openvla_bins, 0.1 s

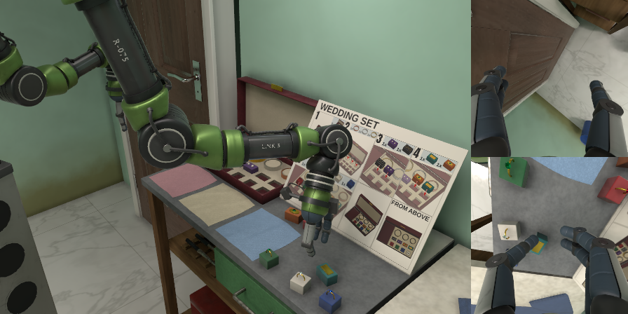R 181 193 988, 8 85 52, 49 -49 72, 34, tips 0 -26 145, 12 25 146, -12 25 147. L -342 -159 1500, 27 57 78, -43 79 -43, 126, tips 0 75 145, 12 -74 147, -12 -74 147. Camera 1514, -4 -88 -47

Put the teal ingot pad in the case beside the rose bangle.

130 131 125 129 142 134 68 128 128 128 128 128 128 128 128 128 128 128 128 128 128 128 255 128 128 128 128 128 128 128 128 128
